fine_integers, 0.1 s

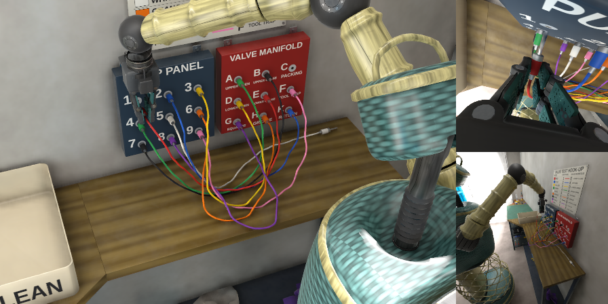R 817 126 1083, 4 -1 -100, -16 -99 0, 14. Base. Camera -369 601 2007, 65 -40 -64, -52 -86 1
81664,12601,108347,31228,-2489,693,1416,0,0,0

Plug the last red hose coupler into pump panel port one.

81890,12495,108322,31227,-2488,676,0,2,0,0
